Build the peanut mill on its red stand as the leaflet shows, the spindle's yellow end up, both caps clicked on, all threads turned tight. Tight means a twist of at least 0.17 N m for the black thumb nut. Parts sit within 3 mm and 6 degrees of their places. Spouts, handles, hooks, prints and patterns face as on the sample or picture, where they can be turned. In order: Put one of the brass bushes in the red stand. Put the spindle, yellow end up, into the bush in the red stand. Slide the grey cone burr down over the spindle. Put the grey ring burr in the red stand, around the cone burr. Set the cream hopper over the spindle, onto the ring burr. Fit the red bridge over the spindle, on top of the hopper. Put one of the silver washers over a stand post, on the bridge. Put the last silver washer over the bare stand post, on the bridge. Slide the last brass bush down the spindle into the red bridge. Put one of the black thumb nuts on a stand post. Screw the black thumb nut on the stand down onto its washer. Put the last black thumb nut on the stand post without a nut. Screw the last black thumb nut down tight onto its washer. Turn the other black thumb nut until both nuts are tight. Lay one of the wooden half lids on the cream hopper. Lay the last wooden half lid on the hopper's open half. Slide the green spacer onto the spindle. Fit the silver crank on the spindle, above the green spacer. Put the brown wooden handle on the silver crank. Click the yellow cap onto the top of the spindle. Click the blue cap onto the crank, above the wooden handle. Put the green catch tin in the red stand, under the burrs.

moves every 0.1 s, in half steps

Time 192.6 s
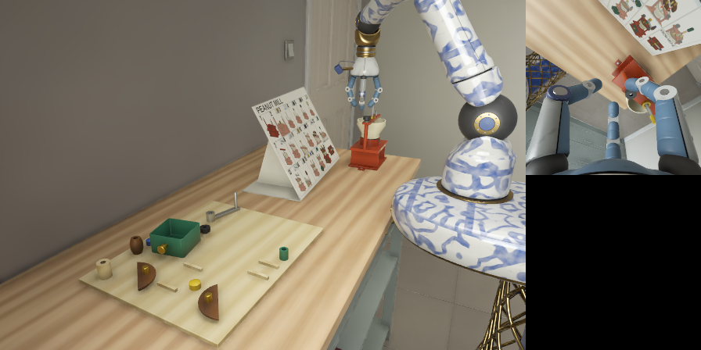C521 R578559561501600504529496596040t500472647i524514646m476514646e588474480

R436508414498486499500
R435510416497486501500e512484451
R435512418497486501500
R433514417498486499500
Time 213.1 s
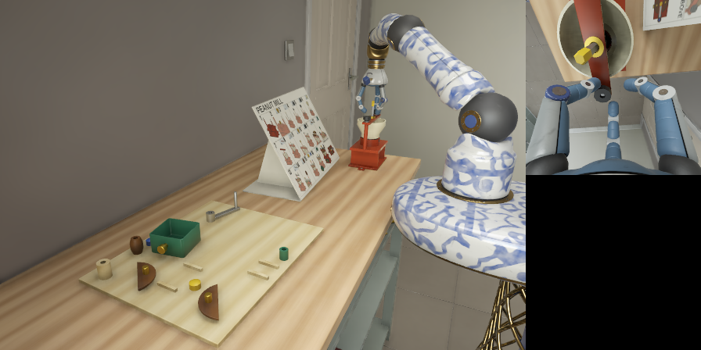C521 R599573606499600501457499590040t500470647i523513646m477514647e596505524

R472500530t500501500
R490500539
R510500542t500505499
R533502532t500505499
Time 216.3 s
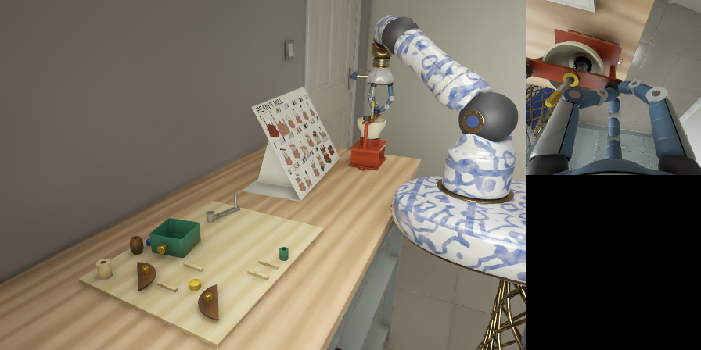C521 R604572604499600501577501564010t500496639i515508646m486509645e592507523

R500512500497608501500t500492506
R498512499498610499500t500493505i493497496m506495497
R498512499500594500500t500494505i491496496m508495496
R497512501500550500500t500491506i495498498m504497498e487512500
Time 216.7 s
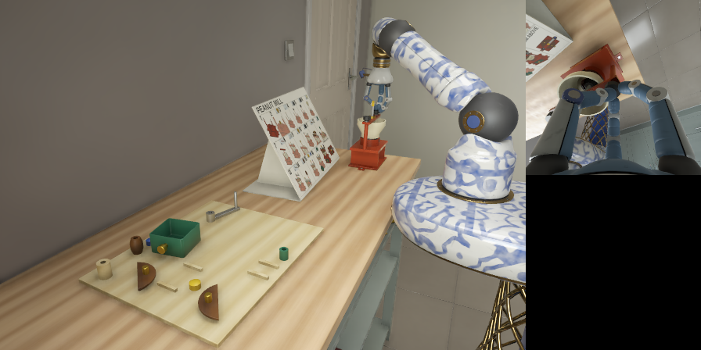C521 R604572604499600501600501498009t500496639i515508645m486509645e590508524

hold
R497512501500502500500
hold
hold
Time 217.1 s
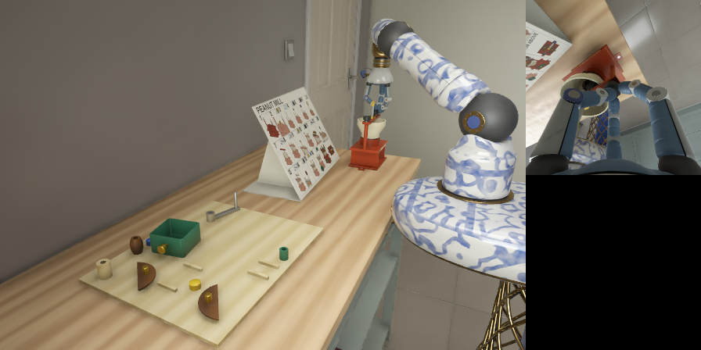C521 R604572604499600501600501496010t500496639i515508645m486509645e589509524

R497512501497546501500
R497512501497592501500
R497512501499606502500
R499512504499600502500
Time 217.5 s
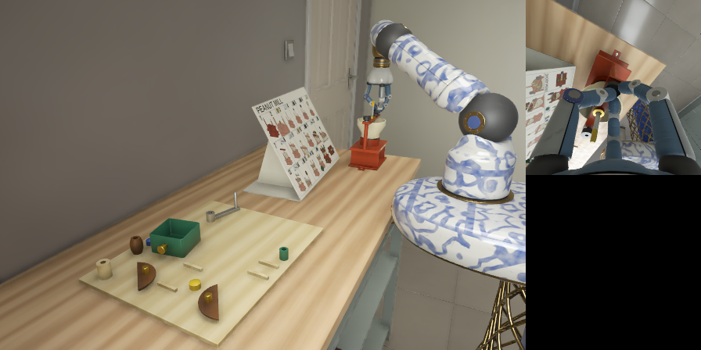C521 R604572604499600501578502438010t500496639i515508645m486509645e588510524

R499512504500564500500
hold
hold
R499512504497502501500
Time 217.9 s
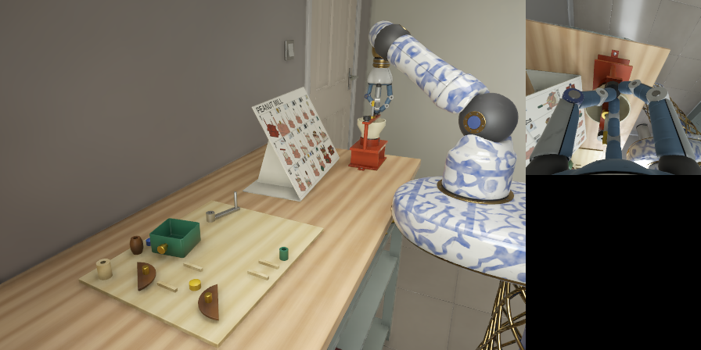C521 R604572604499600501565501424010t500496639i515508645m486510645e587511524

hold
R499512504500500500500
hold
hold
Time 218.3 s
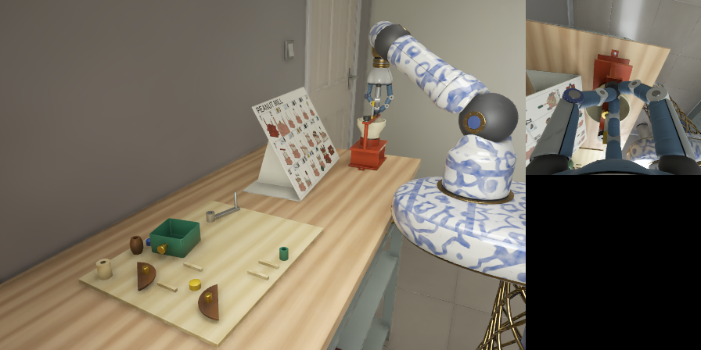C521 R604572604499600501565501424010t500496639i515508645m486510645e587511524

R499512504499538502500e492514504
R499512504499576502500e489518507
R500512504497588501500
R500512504497584501500
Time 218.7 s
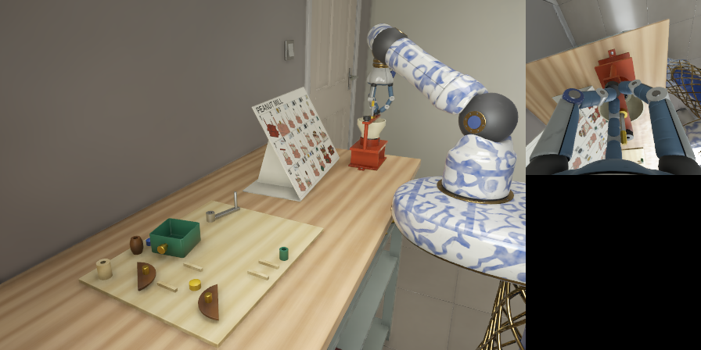C521 R604572604499600500519501402010t500496639i515508646m486510645e586513524

R500512504500554500500
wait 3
Rt500490506i496498498m503497498
Rt500484507i501501500m498499500
Rt500479508i506504501m493502501
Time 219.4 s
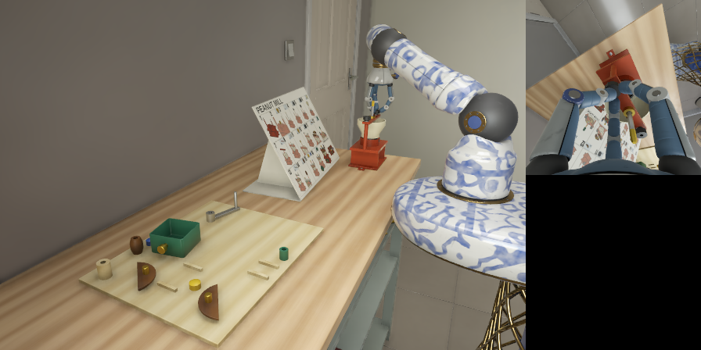C521 R604572604499600501504501400011t500496639i516508646m485510645e585514524

Rt500477508i507505501m491503501
Rt500474509i507504501m492503501
Rt500472509i504502500m496502500
Rt500471509i501501500m499501500
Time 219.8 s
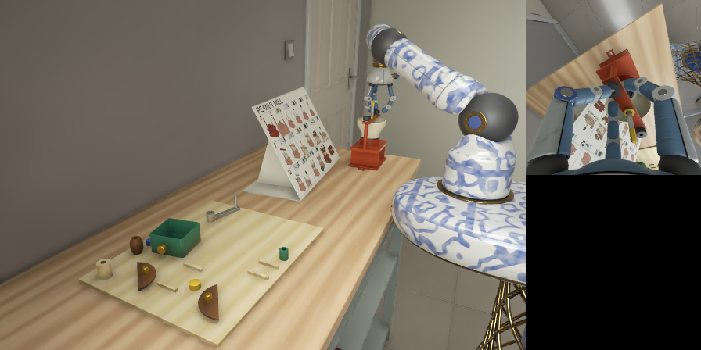C521 R604572604499600501504501400029t500487640i523513647m477513646e585513524

Rt500471509
R501508503498478499500t500492503
R503498497500436500500t500508499
R503498499502406501500t500511498e505490498
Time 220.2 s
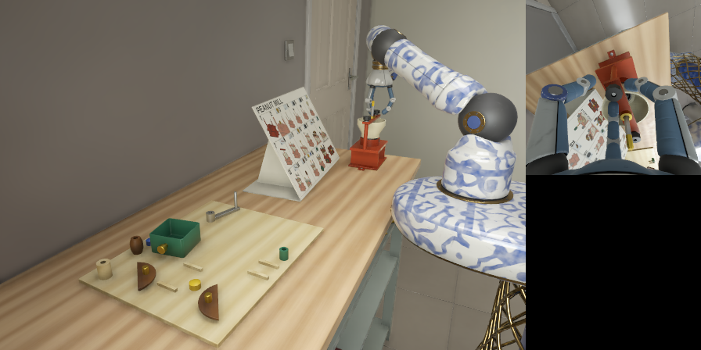C521 R604574604499600500526501403043t500465648i523514646m477514646e586513525

R500500500502396501500t500508498
R498500499501396498500
R501498498501398498500
R502498501502398501500
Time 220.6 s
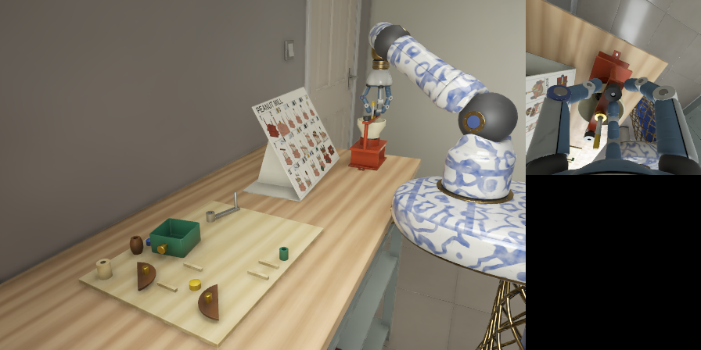C521 R604574604499600500586501450038t500473646i523514646m477513646e588511524

R502500501502394501500e507490498
R501500498503396499500
R498500499503396499500
R500500500501396498500
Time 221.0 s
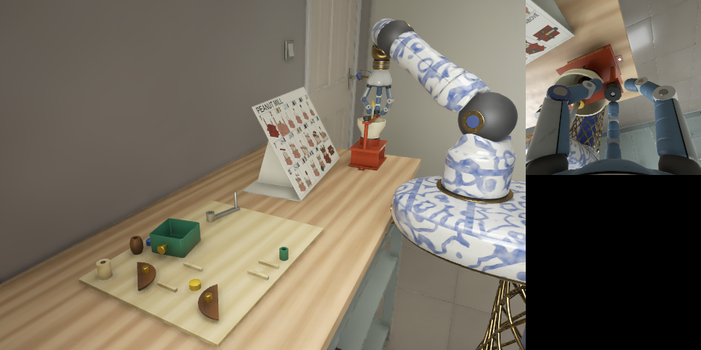C521 R604574604499600501596501527038t500473646i523514646m477513646e590508523

R500500500501396498500
R500498500500396500500e511494500
R500500500500396500500
R500502500500396500500
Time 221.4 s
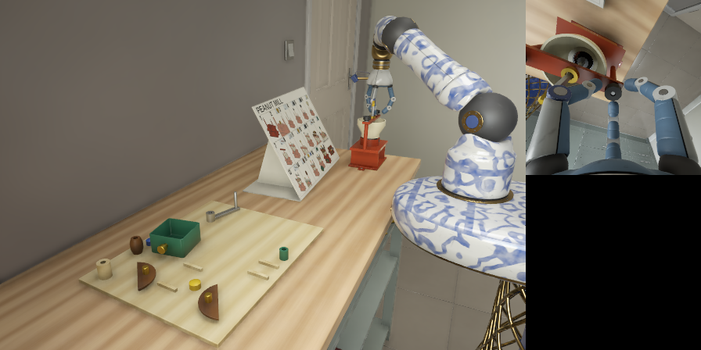C521 R604574604499600500548500587037t500474646i523514646m477513646e592506523

R501500498501398498500
R501498498503396499500
R500500500502396501500
R488500504500422500500e504502501
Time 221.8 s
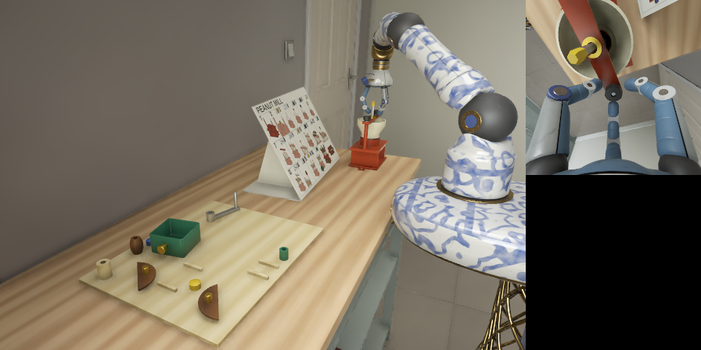C521 R604574604499600501473499596038t500473646i523514646m477513646e596503523

R466498511501462498500
R457500523
R468498533
R489500541t500502500
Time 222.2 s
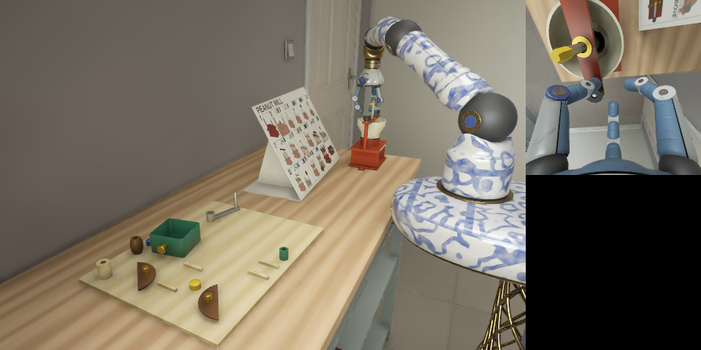C521 R597573608500600500457499590040t500470647i523514646m477513646e596510527

R509500544
R528500534t500505499
R543504516t500503499
R533502502
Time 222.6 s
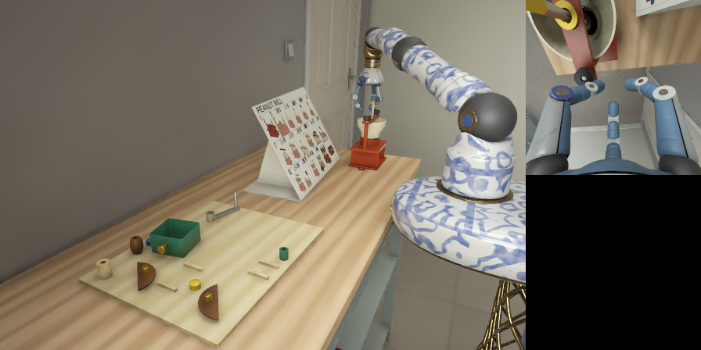C521 R599573615499600500457499590035t500477645i523514646m477513646e604519533

R522500498t500497501
R513500499t500496501
Rt500495502
Rt500498501
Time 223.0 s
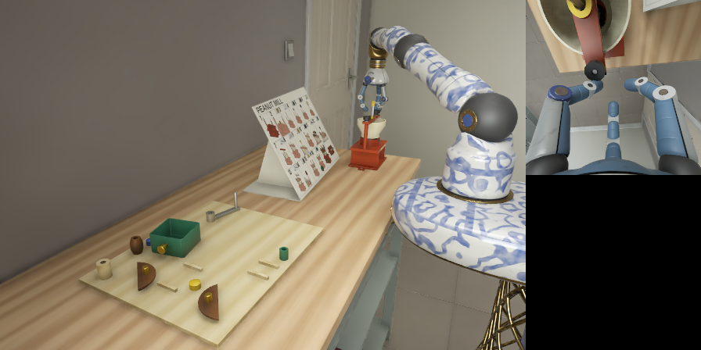C521 R604574614499600501457499590037t500474646i523514646m477513646e604517533

hold
hold
R502500494
R507500488
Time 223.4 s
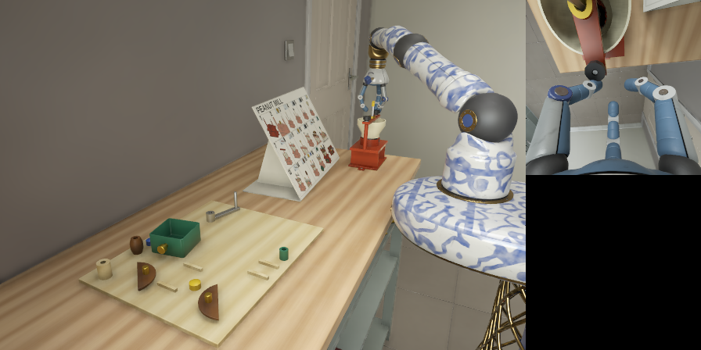C521 R604574614499600501457499590037t500473647i523514646m477513646e604516532

R510498480
R510498472
R497500463t500495501
R478500462500500500500
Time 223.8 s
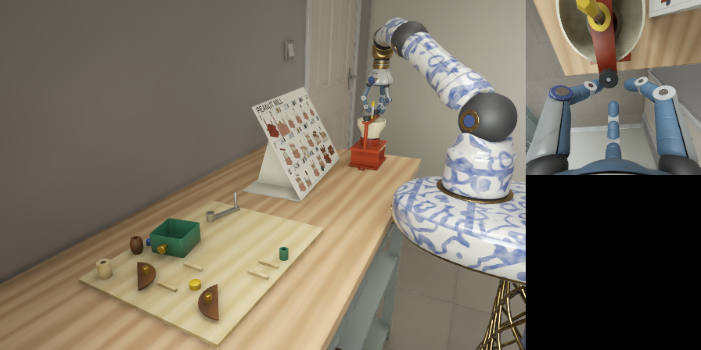C521 R605574609499600501457499590037t500474647i523514646m477513646e599508527

R463498478t500497500
R458498497
R464500521t500501499
R478500537
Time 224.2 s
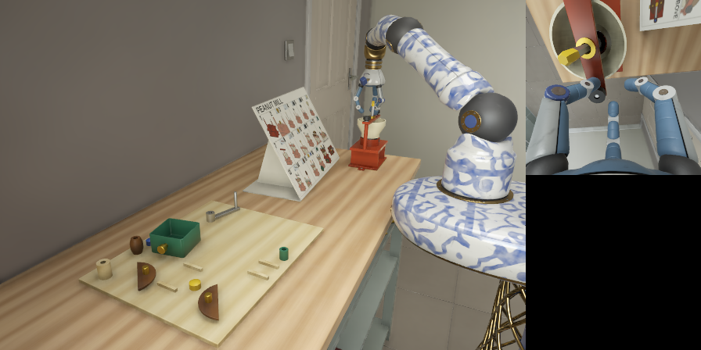C521 R597573608499600501457499590040t500470647i523514646m477513646e595508526

R502500541t500503499
R521500540t500507499
R543500527t500509498
R562502512t500511498
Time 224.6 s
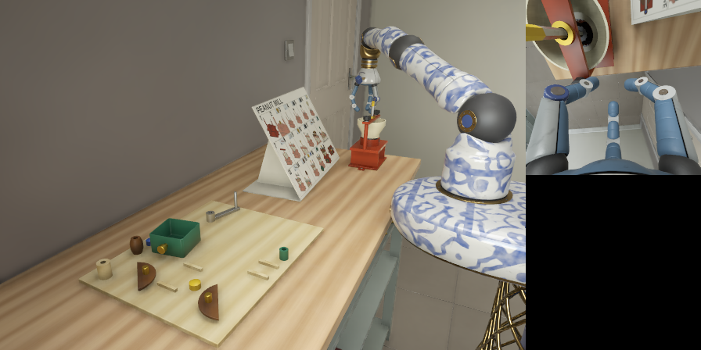C521 R597573614499600500458499591037t500474646i523514646m477513646e602518532

R556502487500496500500t500504500
R528500464t500498502
R501498451t500497501e458440457
R490500452t500495501
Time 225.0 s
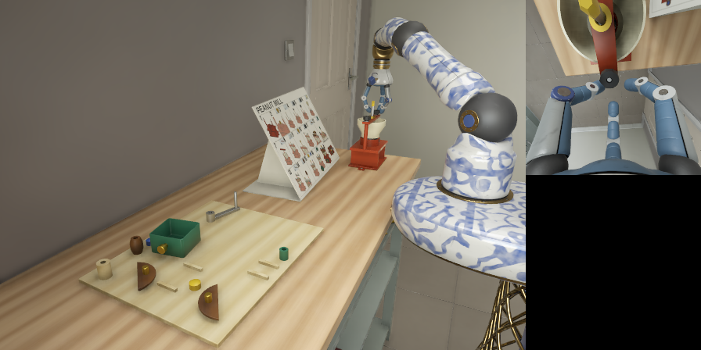C521 R606574608499600501457499590035t500477646i523514646m477513646e599507527

R488500468t500495501
R494498487
Rt500499500
Rt500503500i498499500m502499500
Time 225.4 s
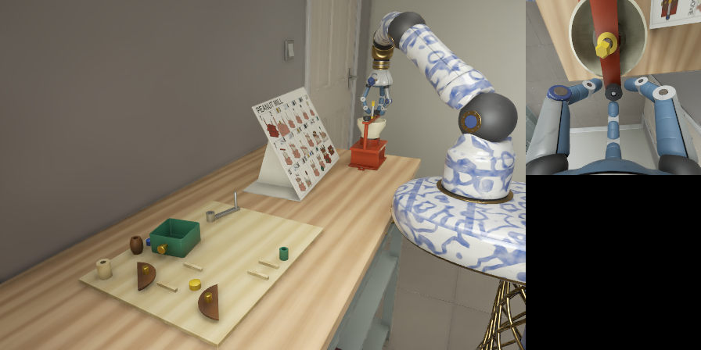C521 R604574604499600501457499590038t500473647i523514646m477513646e596503523

Rt500505500i496498500m504498500
Rt500505500i496498500
Rt500505500i496497500m504498500
R500500500t500505500i496497500m504498500
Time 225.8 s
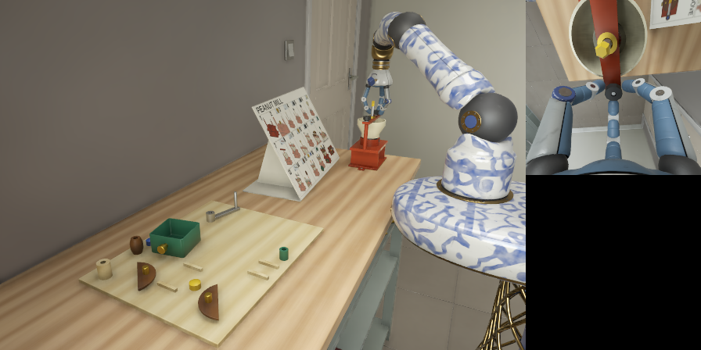C521 R604574604499600501457499590028t500478647i519511647m481511646e596503523

Ri496498500m504498500
Rt500508497i491495496m509495496
Rt500516492i481489489m518489489
R500500500500508500500t500519490i477487485m522487486
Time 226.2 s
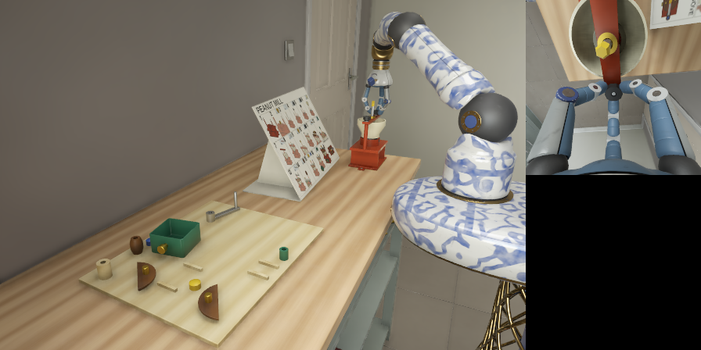C521 R604574604499600500457499590020t500482646i516509646m485509645e596503523

R500498500500546500500t500516491i480488487m518489488
R500498500499586502500t500515492i480489488m517490490
R500498500499606502500i479491488m515489490
R500498500500610500500t500514493i479495489m512486491
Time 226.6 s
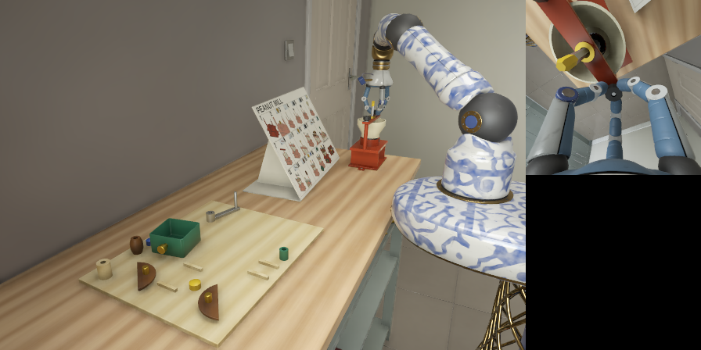C521 R604574604499600500510500600019t500483645i518503645m489513645e594505523

R499498502500610500500t500516492i475497487m513482489e482514502
R499496502499608502500t500517491i473500486m512479488
R501496503499610502500i473502487m511477488
R502496501499604502500i473503487m511476488
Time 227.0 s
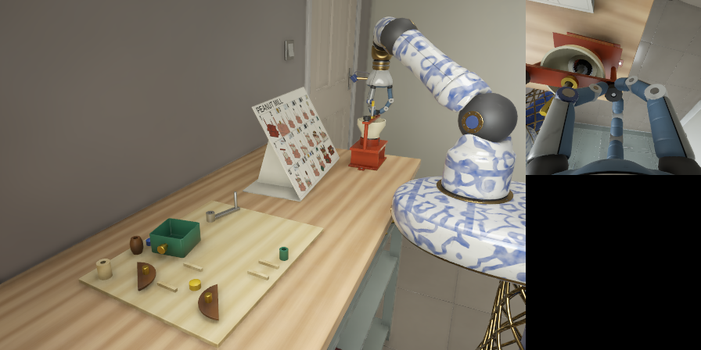C521 R604574604499600500579501561019t500483645i518501644m490514644e591507523

R502496501500566500500i472504487m510475488
hold
Rt501517491i472505487m511474487
R502496501500502500500t501517491m510473487
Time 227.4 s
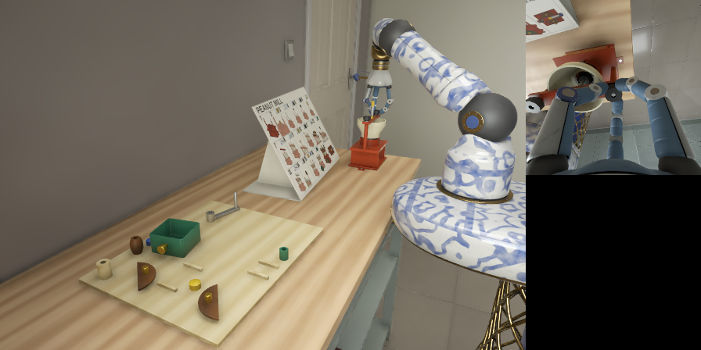C521 R604574604499600500593501536019t500483645i518502645m489514645e590508523

Rt501517491i471506487m510472487
hold
Rt501513494i477503491m510478490
Rt500505498i493500497m504494497
Rt500499500i500499500m500501500
Ri501501500m499500500
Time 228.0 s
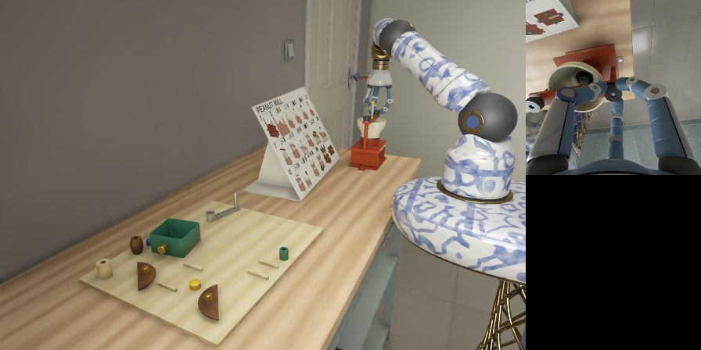C521 R604574604499600500593501536021t500482646i519501645m489515645e590508524

Rt500499500i501502500m498500500
Rt500499500i501503500m497500500
Rt500496499i503505500m494501500
Rt500495500i503507501m493499501
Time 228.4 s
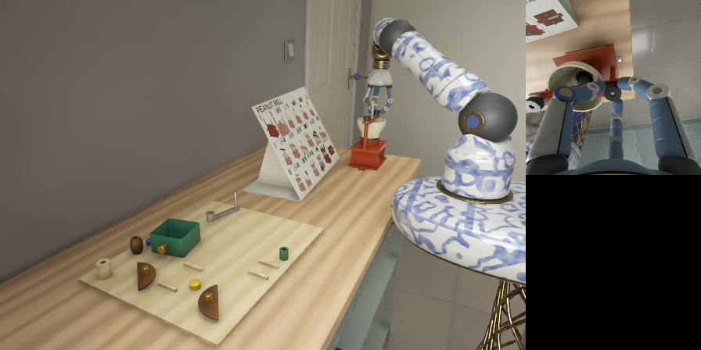C521 R604573604499600500594501535027t500478646i521504645m486515645e590508524

Ri502507501m493498501
Ri501506501m495498501
R500498500
R500488500
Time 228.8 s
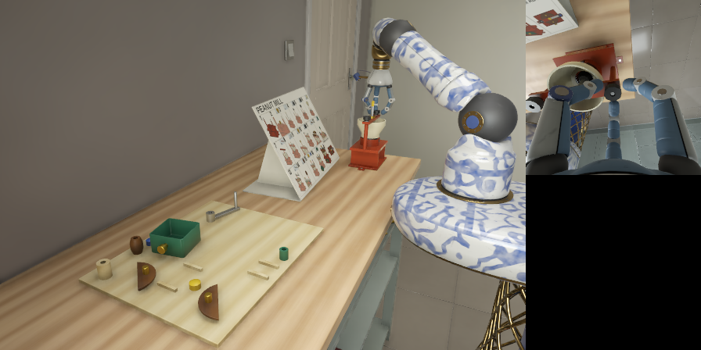C521 R604573604499600500594501535035t500474646i523512646m479513646e591508524

R501474498i500501500
R501452498
R500440500m499500500
R500450500500494500500
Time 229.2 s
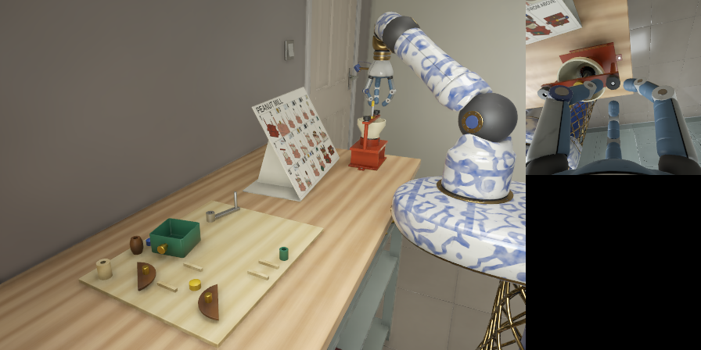C521 R604564604499600500594501535035t500474646i522512646m478513646e593506523

R500466500500486500500t500499500i501501500m498500500
R497478497500476500500e501496498
R496484492500466500500e496494494
R493486489500460500500
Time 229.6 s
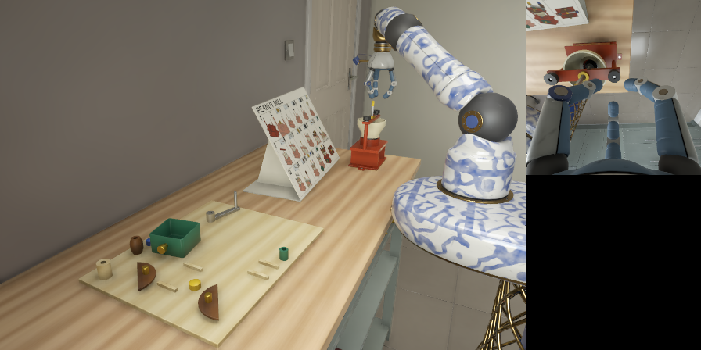C521 R603558603499600501586501551038t500473646i523513646m477513646e594504523

R492486486500456500500
R493488485500456500500
R491490484500454500500
R490490481501454498500
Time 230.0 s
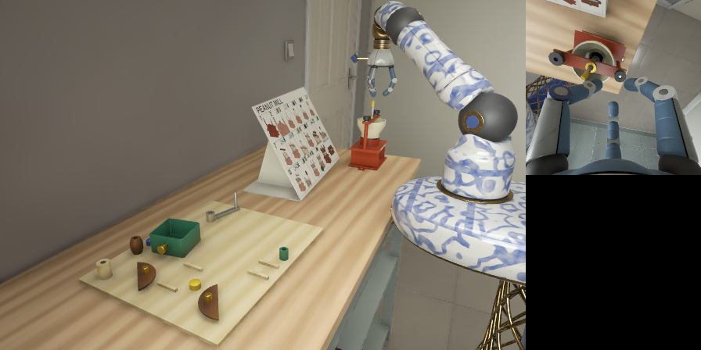C521 R602556600499600500564501577038t500473646i523513646m476513646e593500519

R490492481501456498500
R490494481500456500500
R491494484500454500500
R490494481500456500500
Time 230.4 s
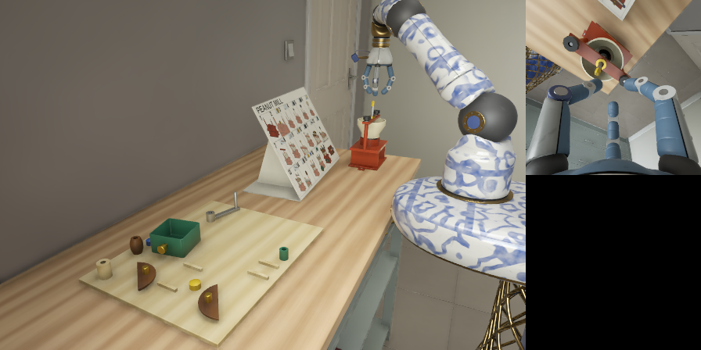C521 R600554596499600501533500594038t500473646i523513646m476513646e591495515

R488496481498456499500
R490496481500456500500e491486484
R490498481500456500500
R488498481500454500500
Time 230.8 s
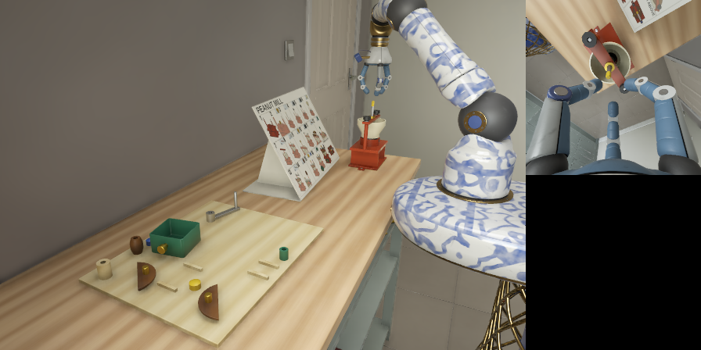C521 R597554592499600500500500600038t500473646i523513646m476513646e590492510

R490498481500456500500
R491498484501462498500
R492500486501468498500
R495500492500476500500
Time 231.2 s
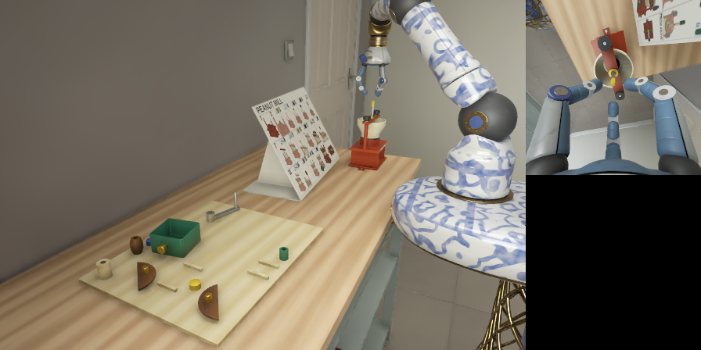C521 R595553589499600501470499595038t500473646i523513646m476513646e590488507

R498500493498484499500
hold
R498498499500498500500
hold
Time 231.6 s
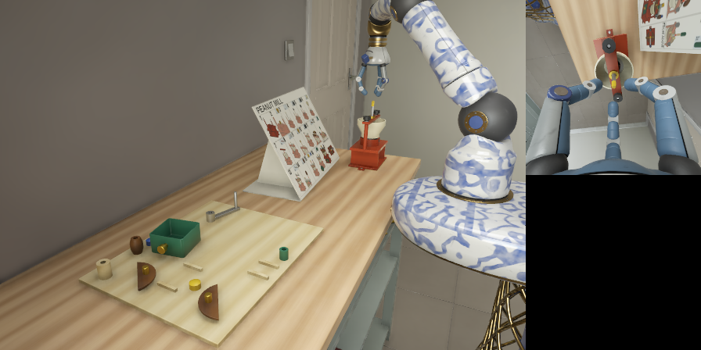C521 R595553588500600500463500593038t500473646i523513646m476513646e590487506

R500500500
hold
R499500497500494500500
R498500495500488500500
R495500490500480500500
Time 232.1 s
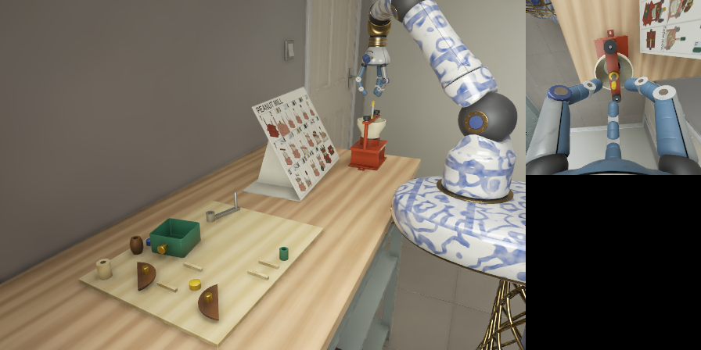C521 R594553587500600500457499590038t500473646i523513646m476513646e591487505

R492500486500470500500
R491500484500462500500
R489502483500458500500
R490504481500456500500
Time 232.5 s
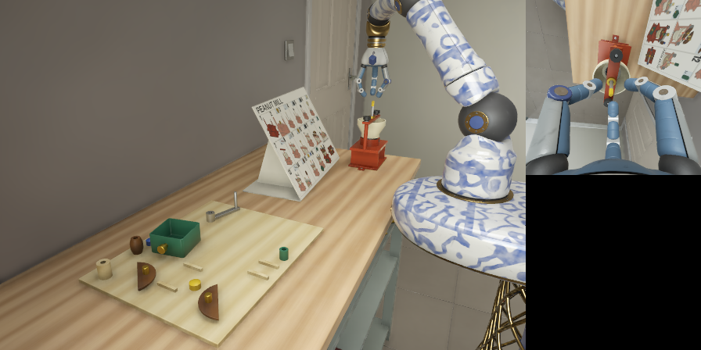C521 R592554583499600500433499574038t500473646i523513646m476513646e591484502

R490504481500454500500
R492504482500456500500
R489504483500456500500
R492506482500456500500e499492487
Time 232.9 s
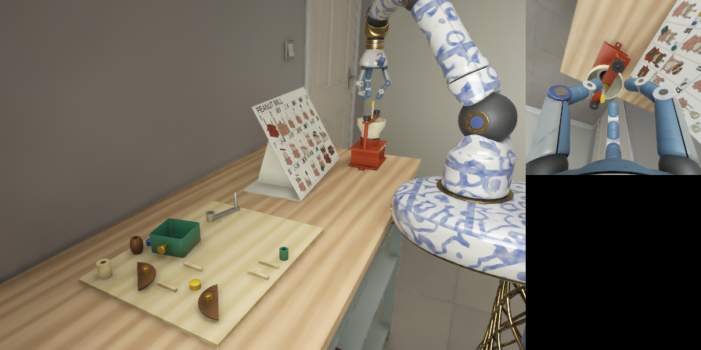C521 R590555579499600500412499547038t500473646i523513646m476513646e593481499

R491508484500456500500e499492487
R491512484500456500500
R492514486500456500500
R495512490501460498500
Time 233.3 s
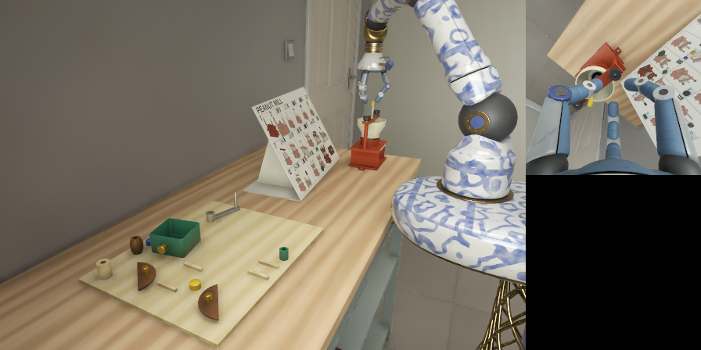C521 R588558576499600500401499515038t500473646i523513646m476513646e594479496

R496514492501466498500
R497522497500478500500
R498530499500488500500
R500548500500494500500
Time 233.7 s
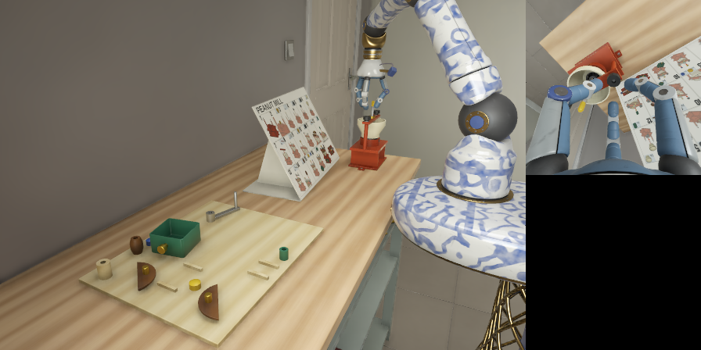C521 R588563576500600500400500499038t500473646i523513646m476513646e594479496

R500560500
R500548500
R500528500
R500512500
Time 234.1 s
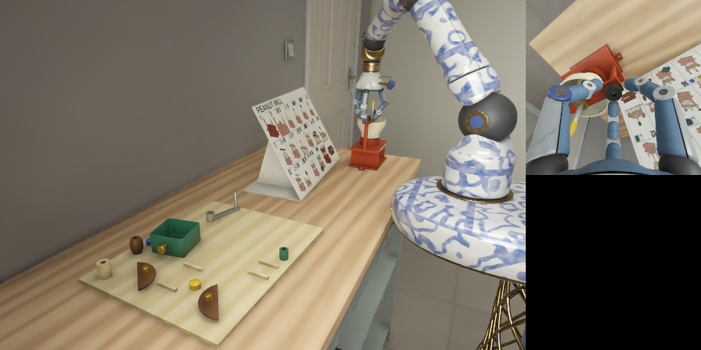C521 R588573576500600500400500499038t500473646i523513646m476513646e593481499

R500504500
hold
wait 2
R500502500
Rt500503500i498499500m502499500
